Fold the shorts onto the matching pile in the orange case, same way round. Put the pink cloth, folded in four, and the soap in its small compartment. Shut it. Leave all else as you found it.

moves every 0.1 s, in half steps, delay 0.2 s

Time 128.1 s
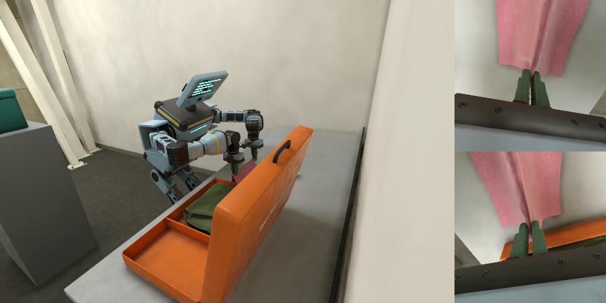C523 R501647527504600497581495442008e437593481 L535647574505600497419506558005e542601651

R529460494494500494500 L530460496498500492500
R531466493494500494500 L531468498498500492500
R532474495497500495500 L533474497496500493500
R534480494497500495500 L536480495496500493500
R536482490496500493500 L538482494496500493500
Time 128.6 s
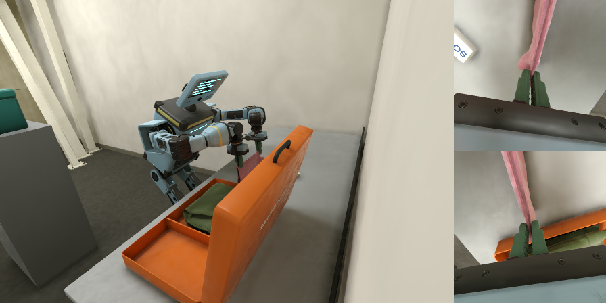C523 R509637526509599494581489442008e441588484 L543637573510599494419512558005e542595652

R538484489496500493500 L539486491497500495500
R538488489497500495500e515486514 L539488491499500494500
R536492490495500496500 L535492493499500494500
R532494490 L533494492497500495500
R527496491498500497500 L529496494497500495500
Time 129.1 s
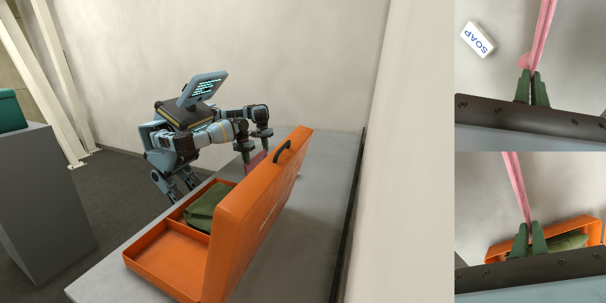C523 R519633524514599491580483443008e445585488 L553633571515599492420517557005e542593650

R523498491498500497500 L523498496
R513500495 L514500496
hold
hold
hold
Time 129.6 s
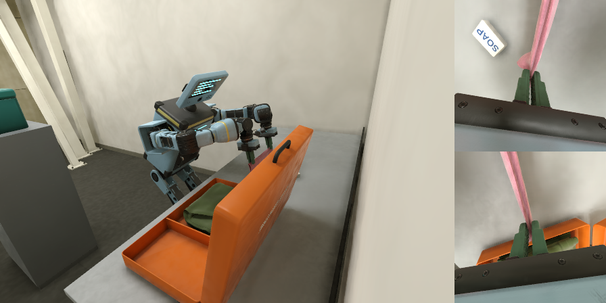C523 R524632523516598490580481443008e448585490 L558632569516598490420519557005e541593649

hold
hold
hold
hold
hold
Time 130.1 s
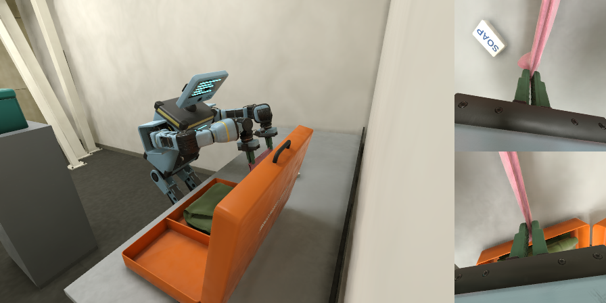C523 R524633522516598490580481443008e448585490 L558632569516598490420519557005e541593649

hold
hold
hold
L501500502
hold
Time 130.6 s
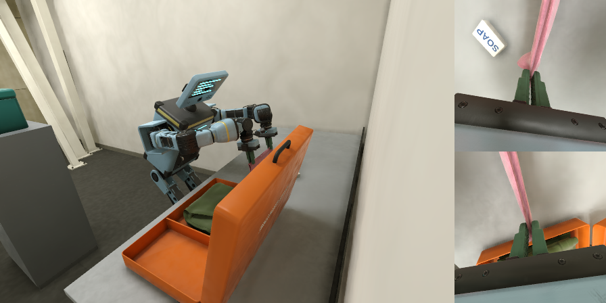C523 R524633522516598490580481443008e448585490 L558632569516598490420519557005e541593649

hold
hold
hold
hold
hold
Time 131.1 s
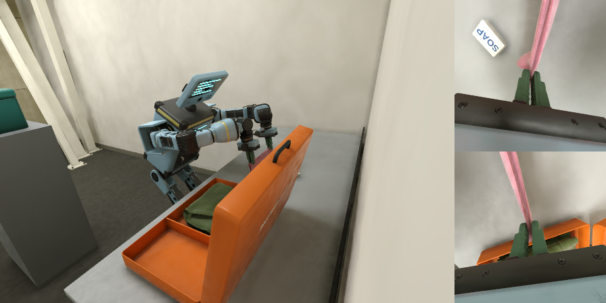C523 R524633522516598490580481443008e448585490 L558632569516598490420519557005e541593650

hold
hold
hold
hold
hold
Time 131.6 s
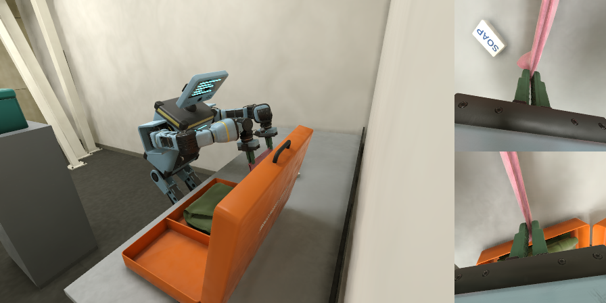C523 R524633522516598490580481443008e448585490 L558632569516598490420519557005e541593650

hold
hold
R508502493498500497500 L508504498498500497500
R514506489497500495500 L514506492497498495500e499496503
R516508488497500495500 L515508491497498495500
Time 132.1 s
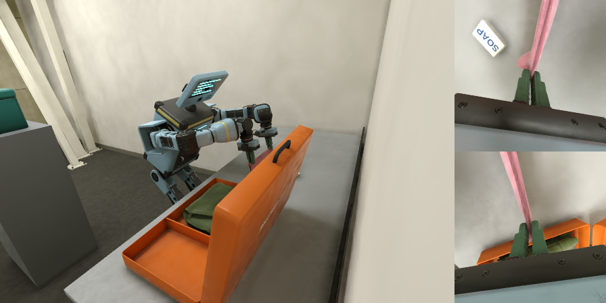C523 R524633522517598489580480443008e448585490 L558633569517598490420520557005e541593650

R514510489497500495500 L515510491496500493500
R509514492496500493500 L511514496496500493500
R503516498495500491500 L504516500496500493500
R492520502493500492500 L496520505495500491500
R487522505493502492500 L488522507495500491500
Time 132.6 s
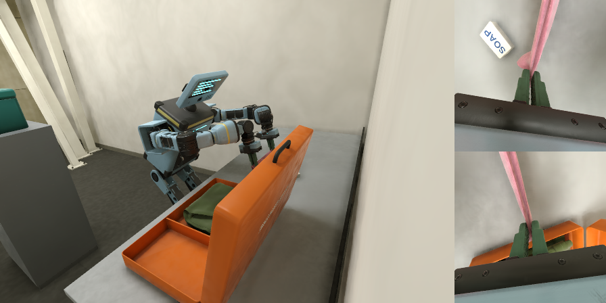C523 R527636520523596487579474444008e447587489 L561636567522597487421526556005e542594650

R484524508495502491500 L483524510495500491500
R482526509495500491500 L484524512495500491500
R481526511495500491500 L482524513495500491500
R481524511495500491500 L482524513495500491500
R478524511496500493500 L479524512495500491500
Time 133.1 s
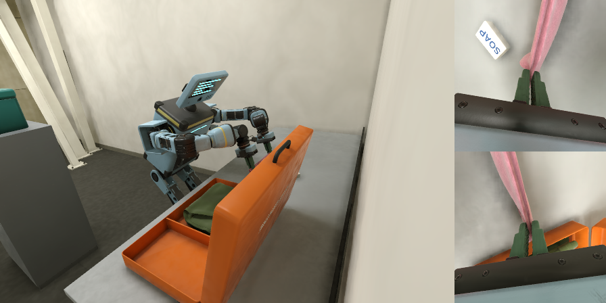C523 R523642523530594482576465445008e444589486 L557642570530594482424535554005e542598656

R477524512496500493500 L478524513495500491500
R475524513495500491500 L476524514495500491500
R476524514493500492500 L475524517495500491500
R476524514493500492500 L477524516495500491500
R474524515495500491500 L476524514495500491500
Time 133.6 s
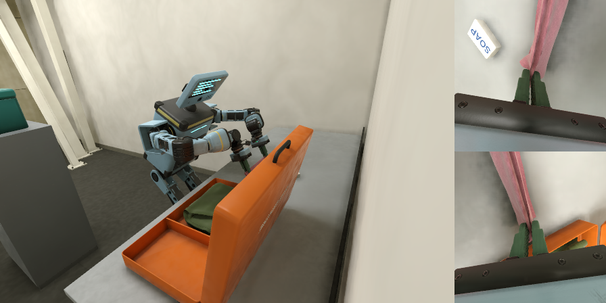C523 R517648526537590477573457447008e442592484 L551648573537590477427543553005e542602662

R473524514495500491500 L474524515495498491500e499508517
R475524513495500491500 L476522514495500491500
R478524513495502491500 L479522515495500491500
R478524513495502491500 L479524515495500491500
R476522514493500492500 L476522514495500491500
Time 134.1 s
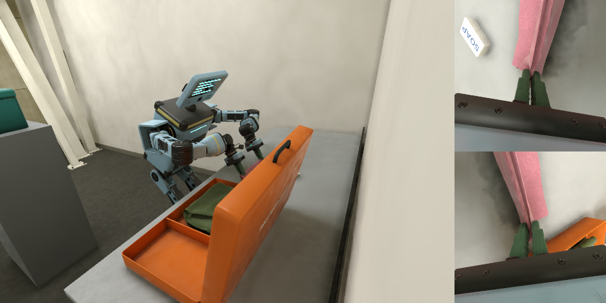C523 R511655530544586473569449449008e441596483 L544655577544586473430551550005e541605666

R475520513493500492500e504508502 L478520513495500491500
R477518512496500493500 L479520515497500490500
R479516512496500493500 L480518514497500490500
R479516512496500493500 L479516512496500493500
R480514510496500493500 L481514511497500495500
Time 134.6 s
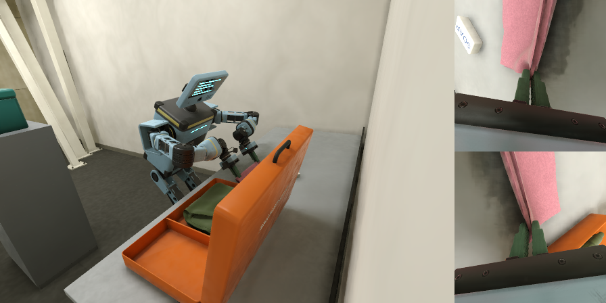C523 R505660534549581470566442452008e441599484 L539660581550581470434558548005e541609668

R480512510497500495500 L482510513497498495500
R483510510498500497500 L484510512497498495500
R485510509496500498500 L483510510497500495500
R485508509496500498500 L485508509
R486506508498502497500 L489506509498500497500
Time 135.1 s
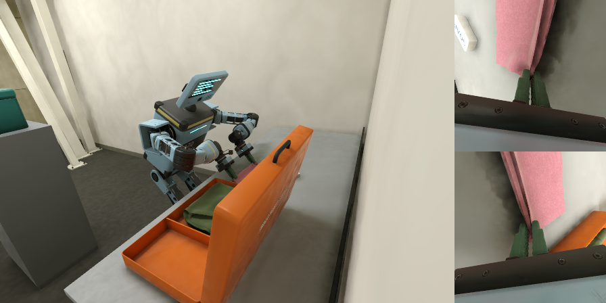C523 R500664537554578467563437454008e442603485 L533664584554577467437563546005e540614670

R490504506498502497500 L492504507
R494502501 L493502504
R497502499
hold
hold
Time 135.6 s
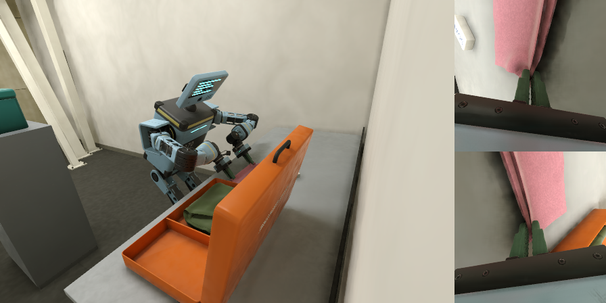C523 R497665538555576466561435454008e443605486 L531665586555576466438564545005e539615670

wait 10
R500500500500500500497 L500500500501500497509
R500500500500500500505 L501500502501500497515
R499498498500500500503 L501500502499500498503
R500498500500500500503 L500500500500500500495
R501498502 L499498498
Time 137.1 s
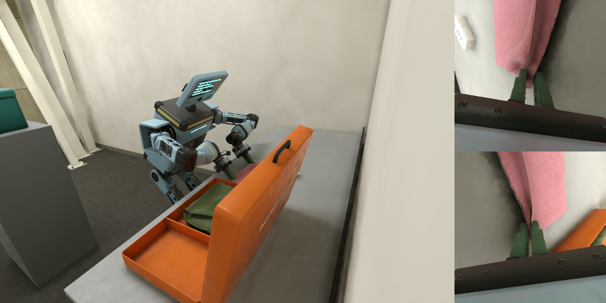C523 R497665538555576466561435454013e443605485 L531665586556576466439565545020e539616670

R498496501500500500509 L499496498500500500508
R498494501 L500496500
R498494501500498500506 L498494501500500500505
R499494503 L498494501
R499494503 L498494501500500500503
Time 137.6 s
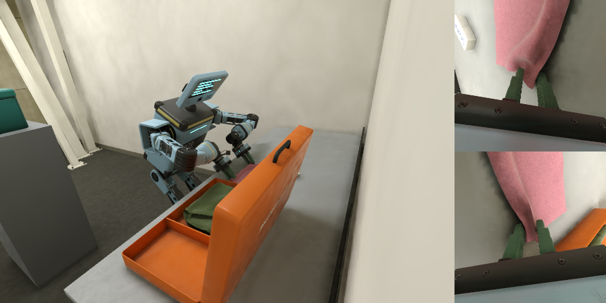C523 R497664539555576466561436454028e443604485 L531664586556576466439565545028e539615670

R498492504 L498492501e503490501
R495490503501500502504 L497490502e502486496
R493488504 L493488504e502490499
R490486506502500503500 L490486506502500503500
R486482508500500504500 L489482509503500505500
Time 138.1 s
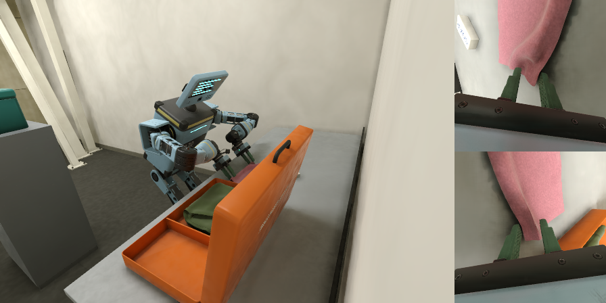C523 R496661539555577467562436455032e443603485 L530662586556576466439565545031e540613670

R486480508501500506500 L486480508503500505504
R490480506506502506500 L489480504504500507500
R495480503509502507505 L492480502505498509504
R500478500511506507500e492482495 L494478501503494512500
R503478501515512510504e493480492 L493478500501490518504
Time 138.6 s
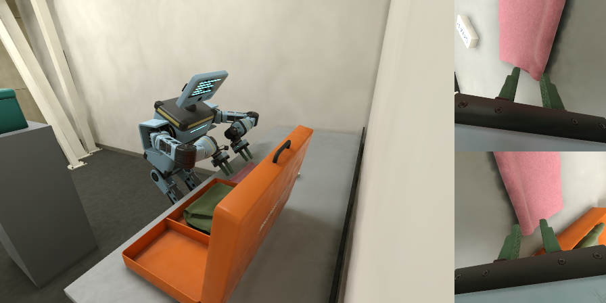C523 R493656541551580469565441452032e442600485 L527656588552580469435560547037e540610669

R504478500518516510500 L494478501502484522500
R506478499519520512503 L494478501503480524503
R510476497520522514500 L495476499502478522500
R510478497519522512503 L493480500502478522500
R510480494516520511500 L493482500502480520500
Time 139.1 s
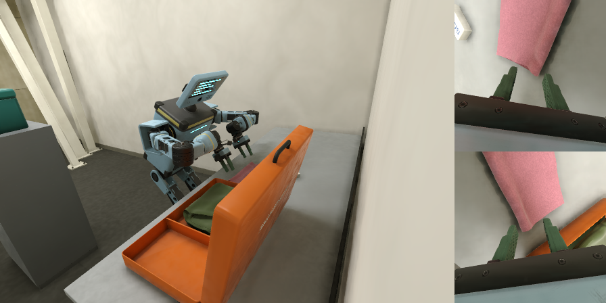C523 R494650541539589476562456435044e441596483 L525650588539589477420546538044e541606667

R512482493513518511500 L493482497503480517505
R515484491512518509500 L494482494503480517500
R517484490512518509504 L494482494502480515500
R519484489512518509500 L491484493502482515500
R519484489511516510500 L492484491502482515504
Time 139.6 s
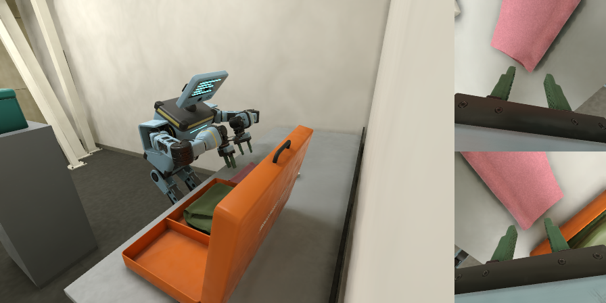C523 R498645539525595484552472419051e441595483 L523645588527595485407529521049e542604663

R522484487511516510500 L495484491504480514500
R524486486510518508504 L493486492503480512500e500488481
R523488484510518508500 L492488491503482512500e501486486
R523488484508516509500 L494488490504482511503e500482481
R526488485507514508500 L493488488503482510500e500484481
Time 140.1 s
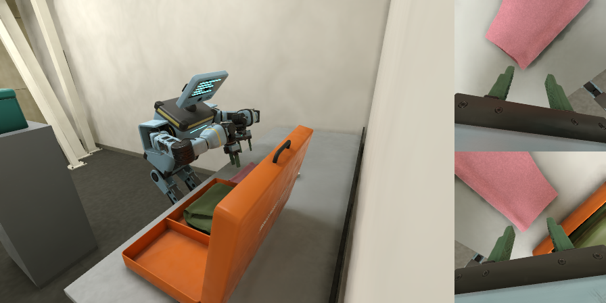C523 R503641536515599491539486409055e442594484 L521641585516598491401516504053e542602659

R526490485506514506503 L493490488503484510500e500490481
R525490483506514506500 L494490490503484510500e501488486
R523492484506514506500 L494492490502484508500e500484488
R524492486504514507500 L494492490502486508500
R521494485504512507500 L495492491504486507503
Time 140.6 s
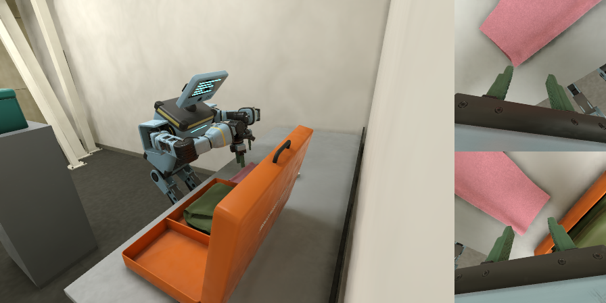C523 R510638531507600496527495404058e445593487 L519638582507600497401507488056e542598654

R520496486503510505500 L496494493503488505500
R518494487502510503503 L497494490503488505500
R517496490502508503500 L496496493502490503500
R514496492502506503500 L497498495502492503500
R507498496501504502500 L498500497
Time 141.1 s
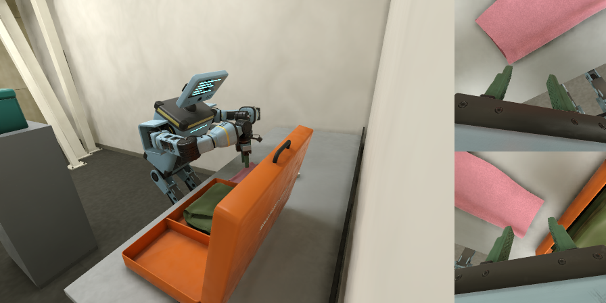C523 R516636527501600499517499401061e449593490 L518636580502600500403502476059e542597650

L499500498
hold
hold
R506504506500506500500 L499502494499492498500
R513506511501514502500 L496506489497486499503
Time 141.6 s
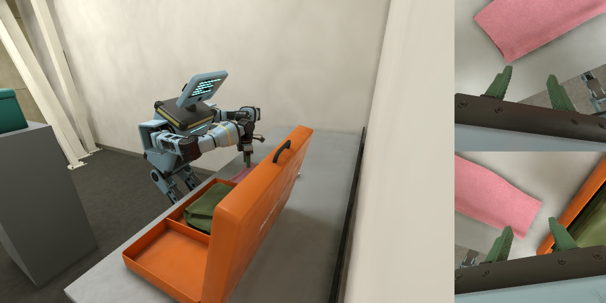C523 R517635527500600500514500401061e449593490 L517636579501600501403501474059e542597650

R517508518499518503500 L493508485497482499500
R520510521499522503503 L492510484497478499504
R521512523499526503500 L490512480496474498500
R523514523502528503504 L491512477496472498500
R525516527502528503500 L491514477496472498500
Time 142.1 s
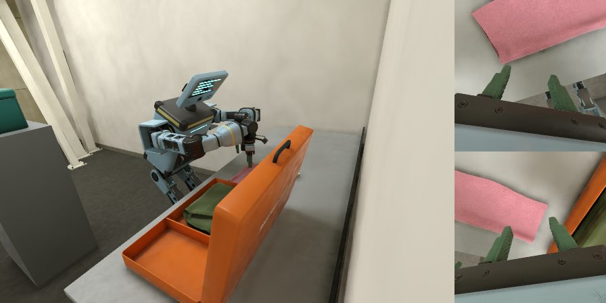C523 R522638531497600500495500400064e455593496 L515638575502600499410501456064e541598646

R526516528499528503500 L490516476496472498504
R525518530499528503500 L491518477496470498500
R524518528500528504504 L491518477496470498500
R523520526500528504500 L491520477496472498500
R523522526501526502500 L492520479496474498503e495504480
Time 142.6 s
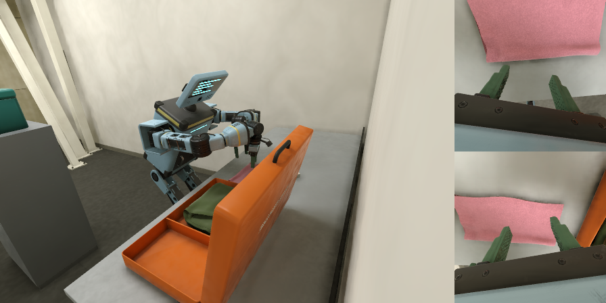C523 R529642539494600502469500405070e462595505 L513643569505600496426501433068e540601640

R519524524501522502500 L494522483496478498500e496504486
R515524521499520503500 L495522484496480498500
R513522518499518503500 L496524486497484499500
R509524515500514500503 L498524489497488499500
R505524513500508500500 L499524491499492498500
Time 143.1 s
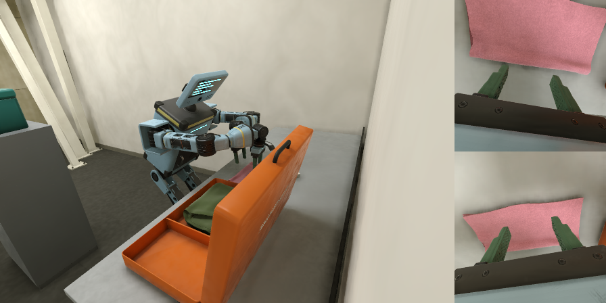C523 R534649545491600504449499414070e467599513 L511649564508600495442500419071e539603636

R502524508500504500500 L500524493500494500500
R500524504 L503524493
R499524505 L502524496
R497524507 L502524499
R496522505 L504522500
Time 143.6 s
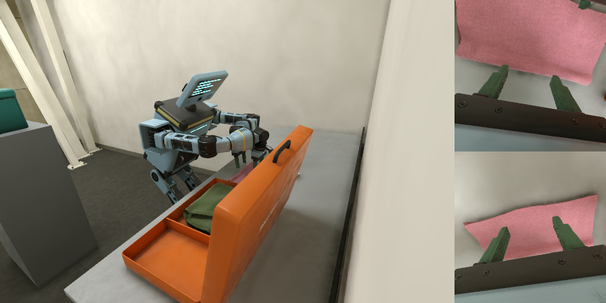C523 R534656547492600505445500416073e467602514 L512655562508600495446500416071e538607635

R498522504 L504522500
R498522504 L504520500
R498520504 L504518500
R497516502 L504516502
R497514502 L504514502
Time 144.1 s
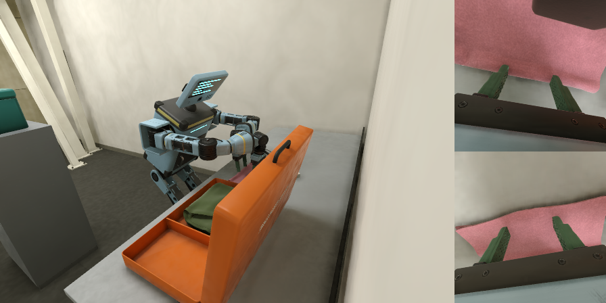C523 R534662549492600505446500416073e467605514 L513661562508599494446500416071e538610636

R499512503 L503512501
L501508502
hold
hold
hold
